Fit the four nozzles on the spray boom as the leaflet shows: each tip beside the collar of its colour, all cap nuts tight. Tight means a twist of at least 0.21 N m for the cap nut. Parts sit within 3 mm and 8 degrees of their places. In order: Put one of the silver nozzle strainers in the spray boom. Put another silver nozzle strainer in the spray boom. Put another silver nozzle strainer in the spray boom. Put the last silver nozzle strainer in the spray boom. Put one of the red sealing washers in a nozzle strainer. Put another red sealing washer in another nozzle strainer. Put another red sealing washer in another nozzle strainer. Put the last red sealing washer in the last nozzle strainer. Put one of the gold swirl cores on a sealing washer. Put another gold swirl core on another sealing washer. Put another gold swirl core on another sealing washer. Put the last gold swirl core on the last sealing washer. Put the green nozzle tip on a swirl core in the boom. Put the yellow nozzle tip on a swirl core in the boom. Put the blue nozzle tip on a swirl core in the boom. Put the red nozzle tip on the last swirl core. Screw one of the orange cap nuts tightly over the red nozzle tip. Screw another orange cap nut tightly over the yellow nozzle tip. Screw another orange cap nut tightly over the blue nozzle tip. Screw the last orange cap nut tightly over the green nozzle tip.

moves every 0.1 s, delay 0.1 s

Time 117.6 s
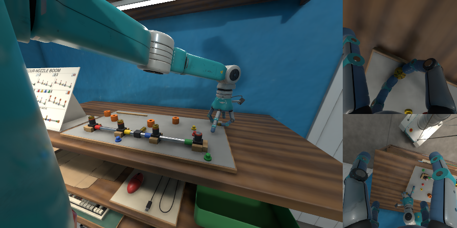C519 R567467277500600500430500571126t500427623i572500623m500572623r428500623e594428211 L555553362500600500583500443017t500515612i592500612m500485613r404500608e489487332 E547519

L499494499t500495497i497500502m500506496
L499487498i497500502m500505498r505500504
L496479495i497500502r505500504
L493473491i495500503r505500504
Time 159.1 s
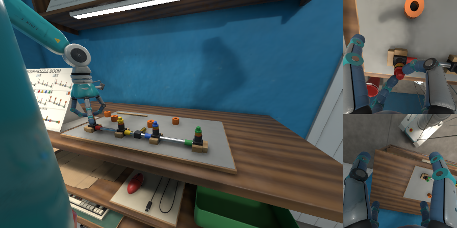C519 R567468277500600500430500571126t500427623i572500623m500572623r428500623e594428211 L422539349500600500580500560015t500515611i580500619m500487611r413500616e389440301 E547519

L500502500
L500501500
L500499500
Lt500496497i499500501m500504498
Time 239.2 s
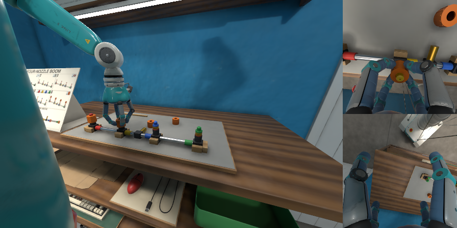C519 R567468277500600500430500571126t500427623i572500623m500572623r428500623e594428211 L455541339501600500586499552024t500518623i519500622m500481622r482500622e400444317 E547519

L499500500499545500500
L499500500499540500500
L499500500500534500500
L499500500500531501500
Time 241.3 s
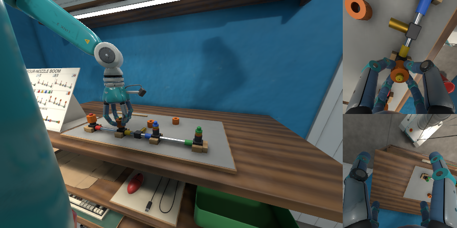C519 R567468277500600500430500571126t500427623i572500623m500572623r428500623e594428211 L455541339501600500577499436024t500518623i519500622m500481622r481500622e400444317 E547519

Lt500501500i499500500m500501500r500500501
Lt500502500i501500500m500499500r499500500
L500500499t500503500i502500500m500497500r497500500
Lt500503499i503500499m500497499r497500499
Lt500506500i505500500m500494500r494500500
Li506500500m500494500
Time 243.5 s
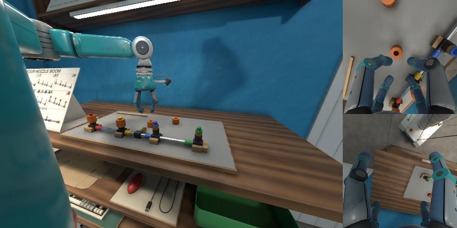C519 R567468277500600500430500571126t500427623i572500623m500572623r428500623e594428211 L477534356500600499584499445041t500527623i527500623m500473623r473500623e408480332 E547519

hold
L500500500
hold
hold
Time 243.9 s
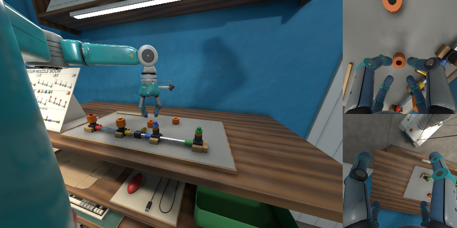C519 R567468277500600500430500571126t500427623i572500623m500572623r428500623e594428211 L479538358500600500585500447041t500527623i527500623m500473623r473500623e410484333 E547519

L498504500
L497512501
L497517501
L498518500
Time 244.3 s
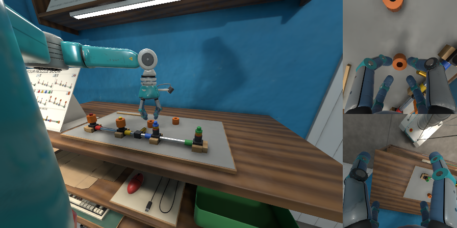C519 R567468277500600500430500571126t500427623i572500623m500572623r428500623e594428211 L479542358500600500585500447041t500527623i527500623m500473623r473500623e410485333 E547519

L500515499
L500511499
L499506500
hold
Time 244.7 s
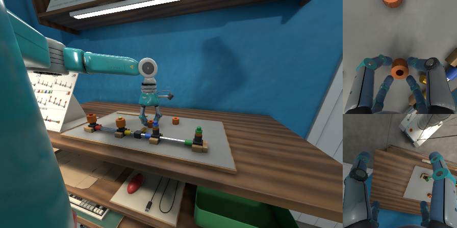C519 R567468277500600500430500571126t500427623i572500623m500572623r428500623e594428211 L478548358500600500585500447041t500527623i527500623m500473623r473500623e410488333 E547519

hold
Lt500499500m500501500
Lt500495500i496500500m500505500r504500500
hold
Lt500495500i496500500m500505500
Lt500495500i496500500m500505500r504500500
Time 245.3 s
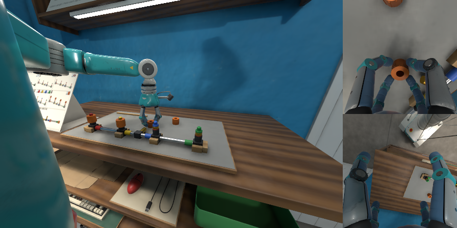C519 R567468277500600500430500571126t500427623i572500623m500572623r428500623e594428211 L478548358500600500585500447034t500524623i525500623m500476623r475500623e410488333 E547519

Lt500495500i496500500m500505500r504500500
Lt500495500i496500500m500505500r504500500
Lt500500499i495500500m500501499r504500500
Lt500501499i500500501m500500499r504500500
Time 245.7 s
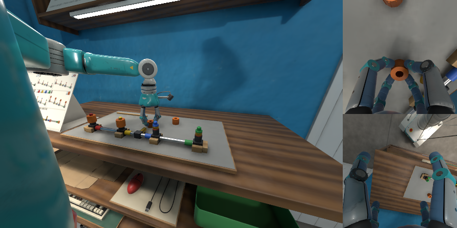C519 R567468277500600500430500571126t500427623i572500623m500572623r428500623e594428211 L478548358500600500585500447027t500519624i521500623m500479624r479500623e410488333 E547519

Lt500493497i493500497m500510496r506500497
Lt500484493i481500490m500522490r518500491
Lt500477488i471500481m500531481r528500482
Lt500477487i470500480m500533479r529500481
L500494499m500532479
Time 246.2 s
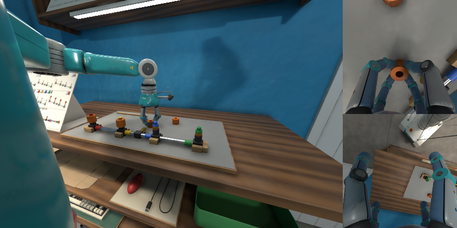C519 R567468277500600500430500571126t500427623i572500623m500572623r428500623e594428211 L478548358500600500585500447024t500518623i519500623m500481623r481500622e410488333 E547519

L500487499i471500482
L500478499
L500471497
L503468489500495500500
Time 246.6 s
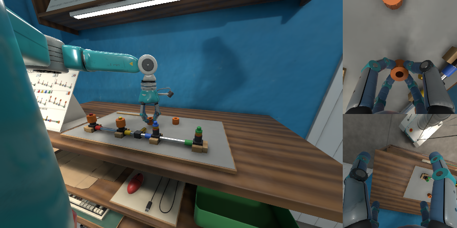C519 R567468277500600500430500571126t500427623i572500623m500572623r428500623e594428211 L479544358500600500585500447023t500518623i519500622m500481623r482500622e410486333 E547519

L507468478500487501500
L510473469500478500500
L511481464500471500500
L512488461500467500500
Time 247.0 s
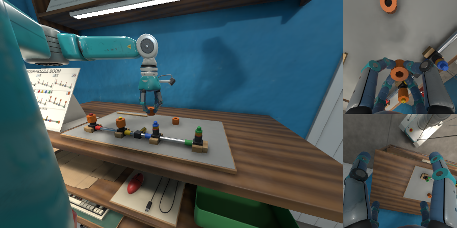C519 R567468277500600500430500571126t500427623i572500623m500572623r428500623e594428211 L481531350500600500593500464023t500518623i519500622m500481623r482500622e411481334 E547519

L513492459500466500500
L512494461500469499500
L510496468500475499500
L506498479500483500500
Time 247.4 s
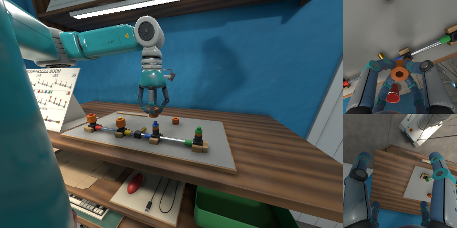C519 R567468277500600500430500571126t500427623i572500623m500572623r428500623e594428211 L487527333500600501600500510023t500518623i519500622m500481623r482500622e415483336 E547519

hold
L500499498
L499499500499500500500
hold
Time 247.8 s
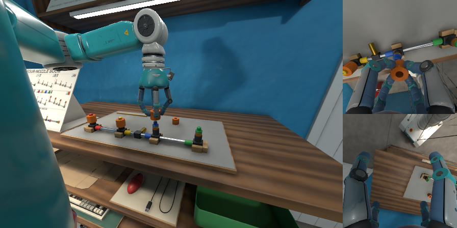C519 R567468277500600500430500571126t500427623i572500623m500572623r428500623e594428211 L489527328500600501597500525023t500518623i519500622m500481623r482500622e417484337 E547519

hold
L499500501
L499501502t500477486i472500483r528500483
L498501504
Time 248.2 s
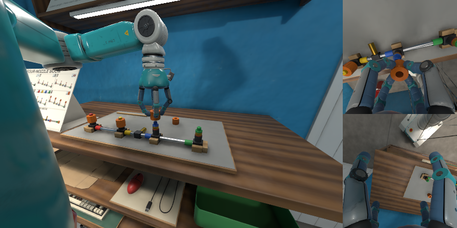C519 R567468277500600500430500571126t500427623i572500623m500572623r428500623e594428211 L489527328500600500597500525023t500518623i519500622m500481623r482500622e417484337 E547519

L498501504
L499502503
L500504501
L500504500
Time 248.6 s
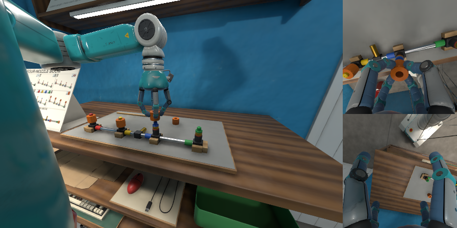C519 R567468277500600500430500571126t500427623i572500623m500572623r428500623e594428211 L488529330500600500597500525023t500518623i519500622m500481623r482500622e416484336 E547519

L499504499
L499504499
L499505499
L500505500i472499483m499533478
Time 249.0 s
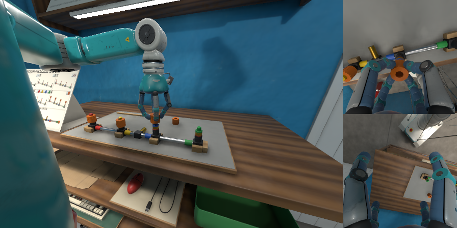C519 R567468277500600500430500571126t500427623i572500623m500572623r428500623e594428211 L488531330500600500597500525023t500518623i519500622m500481623r482500622e416485336 E547519

L500504500
L500503499
L499504499
L499504499
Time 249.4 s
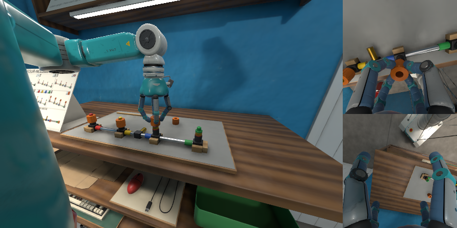C519 R567468277500600500430500571126t500427623i572500623m500572623r428500623e594428211 L488533330500600500597500525023t500518623i519500622m500481623r482500622e416487336 E547519

L499504500
L500504500i472499484m499533478r527499483
L500504499
L499504499
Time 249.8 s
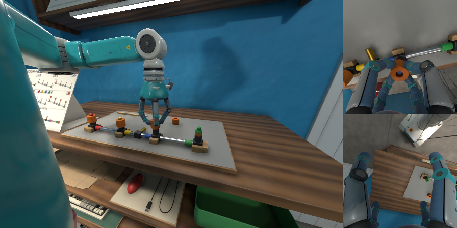C519 R567468277500600500430500571126t500427623i572500623m500572623r428500623e594428211 L488536330500600500597500525023t500518623i519500622m500481623r482500622e416488336 E547519

L499503499
L499502500
L500502500
L499499500
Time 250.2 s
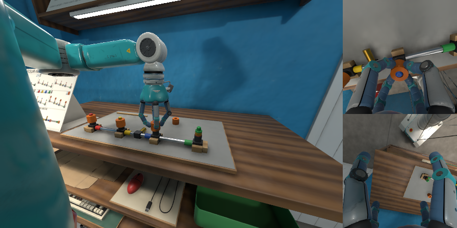C519 R567468277500600500430500571126t500427623i572500623m500572623r428500623e594428211 L488538330500600500597500525023t500518623i519500623m500481623r482500622e416489336 E547519

hold
L500499500
Li473499484m499533478r527499484
Li473499484m499533478r527499484
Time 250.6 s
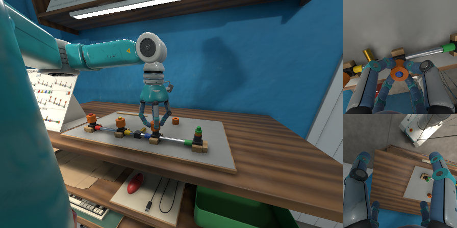C519 R567468277500600500430500571126t500427623i572500623m500572623r428500623e594428211 L488538330500600500597500525023t500518623i519500623m500481623r482500622e416489336 E547519

Lt500477485i473499483r527499483
L499499500500498500500i473499483m499533477r527499483
L500499501501482500500i473499484m499533478r527499484
L500500501501464500500i473499484m499533478r527499484
L500501501501455500500i473499484m499533478r527499484
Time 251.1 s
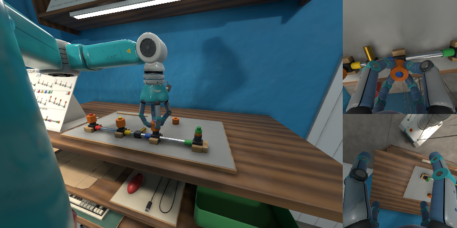C519 R567468277500600500430500571126t500427623i572500623m500572623r428500623e594428211 L488538330500600500591500541023t500517622i519500623m500481623r482500622e416489336 E547519

L499501501500452500500t500477486i473499484m499533477r527499483
L498501500500451499500t500479487i475498485m499535476r529498482
L498500499500450499500t500482489i476498485m499537475r531498480
L498500498500451500500i476498486m499538475r530498481
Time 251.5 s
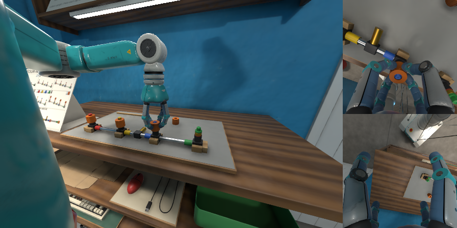C519 R567468277500600500430500571126t500427623i572500623m500572623r428500623e594428211 L488538331500600500544500590023t500513620i516500622m500476624r480500623e416490335 E547519

L500501497501451500500i479497488m498538475r530497482
L501501497501450500500i479497488m498538475r533497479
L501500496500451499500t499485491i477496486m498540474r529496481
L501500497500451499500i476496485m498539474r528496482
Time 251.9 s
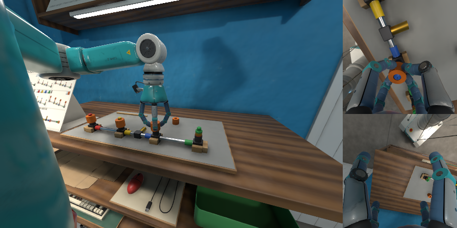C519 R567468277500600500430500571126t500427623i572500623m500572623r428500623e594428211 L488538331500600501475499597023t500513620i518500623m500476624r483500622e416492335 E547519

L501501497500451499500i474495484m498539474r526495483
L502501498501451499500i472495483m498540474r525495484
L500500497500465500500t500485491i470495483m499538474r522495486
L500500496499483500500i468494482m499539474r520494488
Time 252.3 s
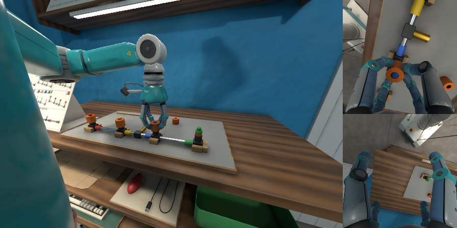C519 R567468277500600500430500571126t500427623i572500623m500572623r428500623e594428211 L488538332500600501420499560021t500511620i524500624m500476624r489500619e416493335 E547519

Lt500488493i467494481r515494491
Li466494481r515493491
Li466493480r515493491
L502500495500513499500t500488492i466493480m501539473r515493491
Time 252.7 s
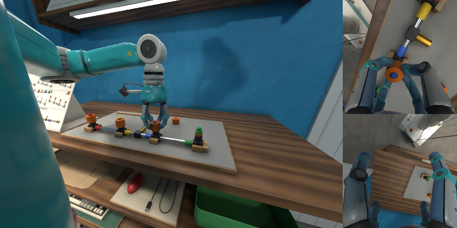C519 R567468277500600500430500571126t500427623i572500623m500572623r428500623e594428210 L488538332499600500416499554022t500511620i524500624m500476624r489500620e416494335 E547519

L502500496499532499500i466493480m501539473r515492491
L502500496499543500500t500489493i466492480m502539473r514492491
L501500496499547500500i466492480m502539473r514491492
L500499497499548500500t501490494i466492479m502539472r513491492
